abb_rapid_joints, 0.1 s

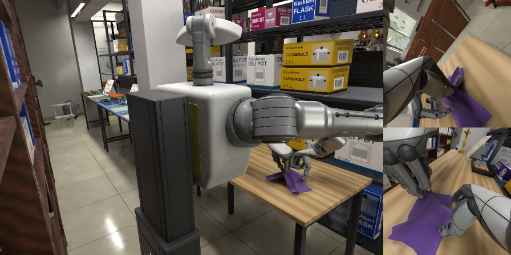R joints 76 34 -88 83 126 -48 -37, 572 10 36, -37 2 -93, 5 100 0, 39, tips 12 13 134, 16 89 136, 7 47 80, -11 44 72. L joints 72 51 -101 128 24 -35 31, 499 15 81, 31 -1 -95, -4 100 -3, 0, tips 17 -39 135, 18 -56 136, 7 -48 68, -11 -46 60. Torso joints 734. Base. Camera -377 -611 597, 51 81 -28, 84 -54 -6
T_ROB_R: MoveAbsJ [76.0,34.0,-87.9,83.1,126.1,-48.3,-37.4], vmax, fine, tool0;
T_ROB_R: g_MoveTo 39.2;
T_ROB_R: Set_thumb [12.4,12.8,133.7];
T_ROB_R: Set_index [16.0,89.3,135.6];
T_ROB_R: Set_middle [7.1,47.1,79.6];
T_ROB_R: Set_ring [-10.6,43.7,71.5];
T_ROB_L: MoveAbsJ [72.3,51.2,-101.5,128.4,23.7,-35.1,30.7], vmax, fine, tool0;
T_ROB_L: g_MoveTo 0.0;
T_ROB_L: Set_thumb [16.6,-39.1,134.9];
T_ROB_L: Set_index [17.8,-56.0,135.8];
T_ROB_L: Set_middle [7.2,-48.4,67.8];
T_ROB_L: Set_ring [-10.7,-46.1,60.4];
Set_torso [734.1];
Set_base [0.0,0.0,0.0];

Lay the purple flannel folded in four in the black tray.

T_ROB_R: MoveAbsJ [76.1,34.1,-88.2,84.0,125.8,-47.7,-36.7], vmax, fine, tool0;
T_ROB_R: g_MoveTo 31.7;
T_ROB_R: Set_thumb [13.3,18.0,133.7];
T_ROB_R: Set_index [16.0,84.7,135.6];
T_ROB_R: Set_middle [7.1,47.3,78.9];
T_ROB_R: Set_ring [-10.7,43.6,70.9];
T_ROB_L: Set_thumb [17.6,-52.1,131.8];
T_ROB_L: Set_index [19.7,-44.7,132.0];
T_ROB_L: Set_middle [7.2,-47.7,68.5];
T_ROB_L: Set_ring [-10.6,-45.7,60.5];
Set_base [0.0,0.1,0.0];
